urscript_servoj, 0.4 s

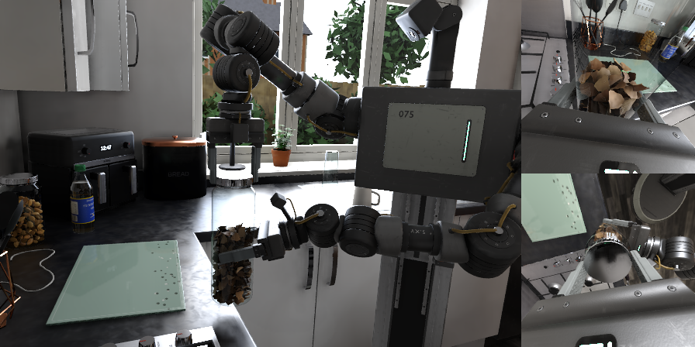R joints -41 137 47 111 -72 30 107, 475 -364 305, 0 0 -100, -68 74 0, 77. L joints 53 -17 -81 71 -8 -26 -127, 478 -372 146, 35 -89 -30, -93 -36 0, 91. Torso joints 844. Camera 1155 -1 473, -89 -40 -20, -41 91 4
servoj([-0.7076, 2.3914, 0.8165, 1.9398, -1.2650, 0.5189, 1.8611]) # right
rq_move(76) # right
servoj([0.9167, -0.2966, -1.4174, 1.2448, -0.1465, -0.4472, -2.2177]) # left
rq_move(45) # left
set_torso([0.844])

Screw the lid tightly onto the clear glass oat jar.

servoj([-0.7160, 2.3782, 0.8301, 1.9436, -1.2669, 0.5137, 2.1909]) # right
rq_move(99) # right
servoj([0.9176, -0.2938, -1.4154, 1.2551, -0.1480, -0.4534, -2.2156]) # left
rq_move(68) # left
